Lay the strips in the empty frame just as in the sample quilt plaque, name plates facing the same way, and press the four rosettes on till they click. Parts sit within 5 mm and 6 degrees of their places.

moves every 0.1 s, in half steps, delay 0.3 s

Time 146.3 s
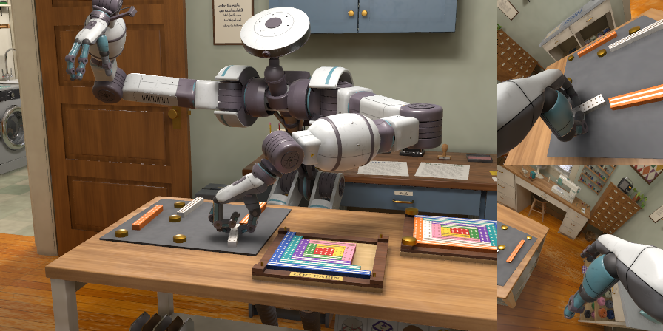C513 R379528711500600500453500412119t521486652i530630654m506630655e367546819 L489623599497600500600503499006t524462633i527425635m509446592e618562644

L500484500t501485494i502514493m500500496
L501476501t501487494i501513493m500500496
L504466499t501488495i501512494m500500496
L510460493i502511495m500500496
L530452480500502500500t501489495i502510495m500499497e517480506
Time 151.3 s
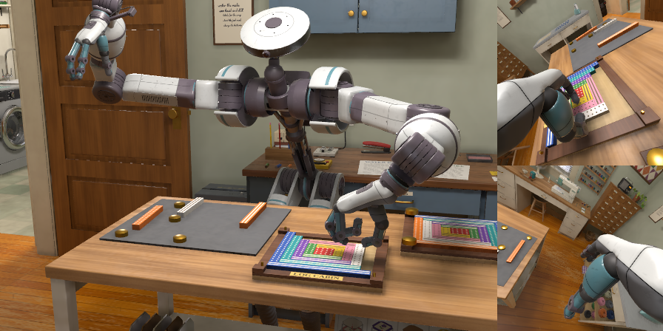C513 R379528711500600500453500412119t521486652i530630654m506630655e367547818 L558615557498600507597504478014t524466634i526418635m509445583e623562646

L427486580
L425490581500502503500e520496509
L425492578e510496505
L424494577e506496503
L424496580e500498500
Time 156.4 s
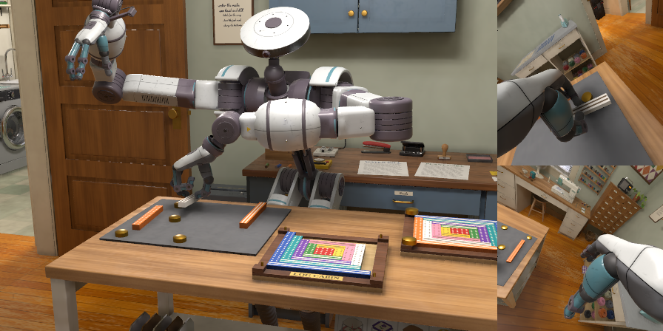C513 R379528711500600500453500412119t521486652i530630654m506630655e367547818 L457616659497600501598503478006t524462634i527426636m509446585e596556639

L577476433500464500500t501491496i501509495m500499497
L576480432500464500500e580490527
L576484432501462499500i501508496m500500498e576490528
L576484432501462499500e571490529
L577488433500462500500t501492497e564494530
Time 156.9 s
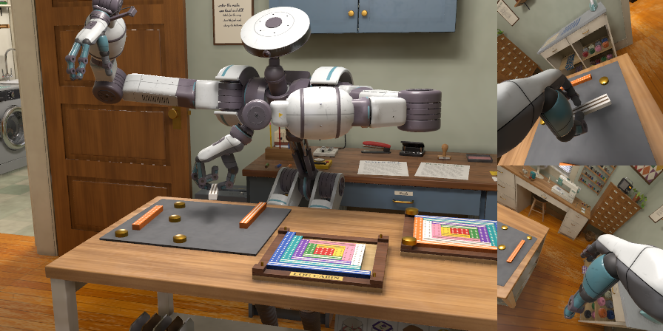C513 R379528711500600500453500412119t521486652i530630654m506630655e367547819 L476607643496600501600504509007t524462634i527426636m509444580e616551644

L577492433500464500500e565498532
L576492432500464500500e558502530
L576494432500462500500e553502530
L574496433500462500500e546502528
L574496433500462500500e542500527
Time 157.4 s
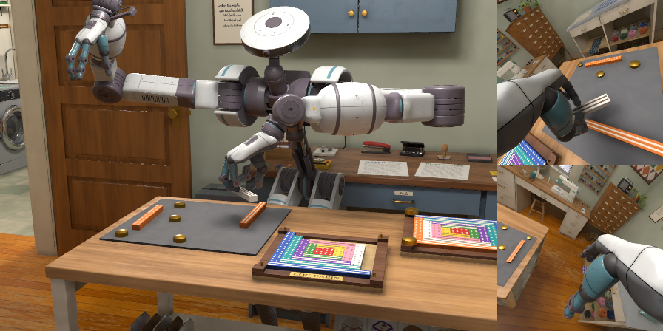C513 R379528711500600500453500412119t521486652i530630654m506630655e367547819 L497603625496600501591504542007t524462634i527426636m509444579e635550652

L577502433501462499500e537504525
L577502433500464500500e539506527
L576502432500464500500e533504524
L577506433500462500500e529502522
L576508432500462500500
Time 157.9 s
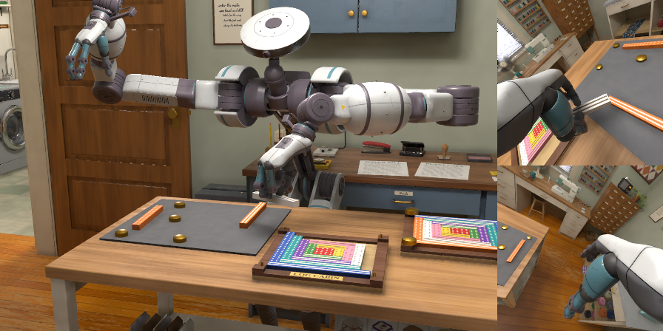C513 R379528711500600500453500412119t521486652i530630654m506630655e367547818 L518603607495600501570503571007t524462634i527426636m509444579e648551660

L576512432500462500500
L576518432500462500500
L573526434499464499500
L560536447499472499500
L544542462499478499500
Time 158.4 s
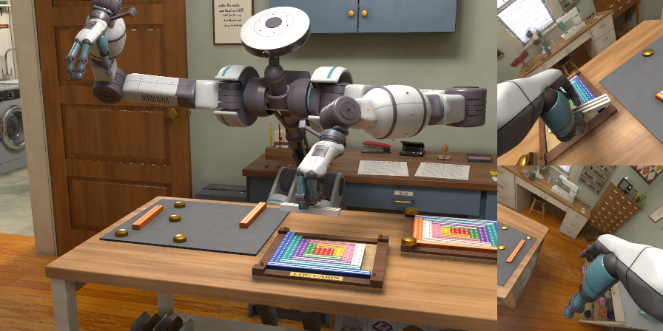C513 R379528711500600500453500412119t521486652i530630654m506630655e367547819 L538605589494600500542503591007t524462634i527426636m509444579e655552665

L523536478e506502503
L507524490497496500500
L500510500
L499504501500500500500
hold
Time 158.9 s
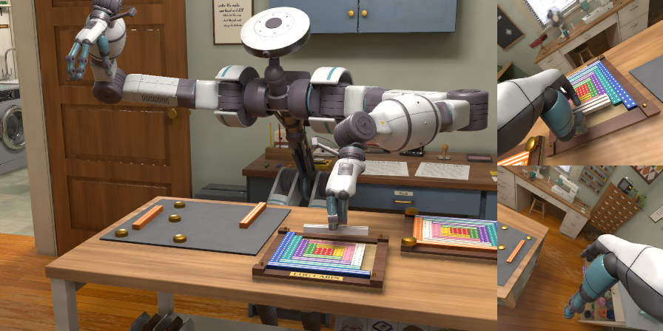C513 R379528711500600500453500412119t521486652i530630654m506630655e367547818 L551614578494600498523503597007t524462634i527426636m509444579e658555667

hold
L499508501501498501500
L500516503503498503500
L501526501503498503500
L501528499
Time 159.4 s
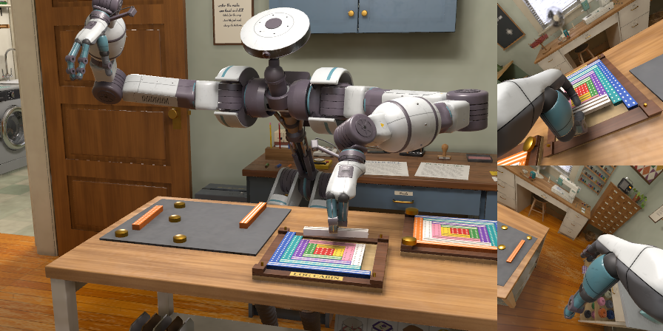C513 R379528711500600500453500412119t521486652i530630654m506630655e367547818 L551615578494600498522503597007t524462634i527426636m509444579e658555667

L493518496
L489506494t501494498i501506497
L493502496t500498499i500502499
L499504499t500501500i500499500
hold
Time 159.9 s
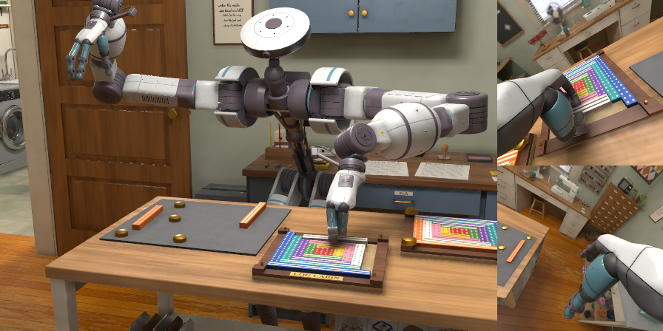C513 R379528711500600500453500412119t521486652i530630654m506630655e367547818 L550620578492600499521502598007t524462634i527426636m509444579e657557667

Lt501501500i500498500
Lt500502500
Lt500504500i499496500
Lt500504500i499494500
Lt500502500i499493501
L500500500
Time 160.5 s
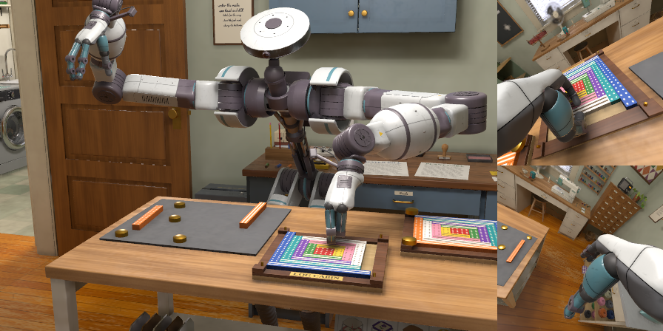C513 R379528711500600500453500412119t521486652i530630654m506630655e367547818 L549621577492600499521502598008t524463634i527425635m509444579e657557666

L500492500
L499482501
L490470504500504500500i500499500m500501504
L477464511500510500500t500499499i500501499m500501508
L451464524500518500500m500502509e488486490
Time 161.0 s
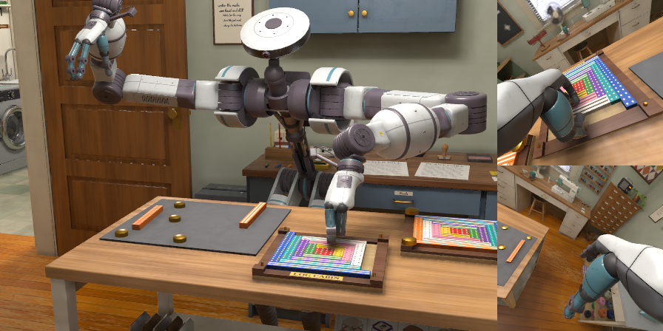C513 R379528711500600500453500412119t521486652i530630654m506630655e367547818 L549620577492600499521502598015t524466634i526418636m509444579e657557666

L428470537499526499500i500502499m500501509e478484482
L412476544499530499500t500499500m499500506e464486473
L407484547499532499500m499499504e463494472
L404486546500534500500m500499502e459490470
L405490548501536499500
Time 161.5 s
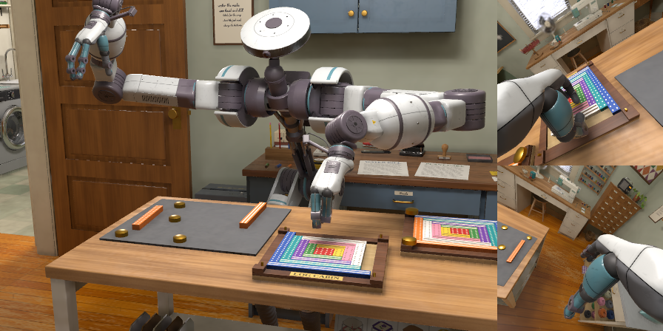C513 R379528711500600500453500412119t521486652i530630654m506630655e367547818 L540612582492600500533503594013t524465633i526418635m509447588e654554664

L404490549499536499500m500500501
L404496549499534499500e449494469
L404496549500534500500e443490468
L404496549500534500500e440496468
L404500549500534500500e435498468
